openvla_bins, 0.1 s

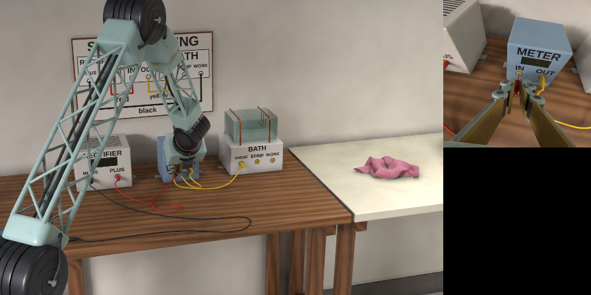R -158 79 2275, -21 40 89, 96 -10 27, 11. Base. Camera 948, 0 -93 -35

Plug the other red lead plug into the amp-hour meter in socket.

128 128 128 128 128 128 0 128 128 128
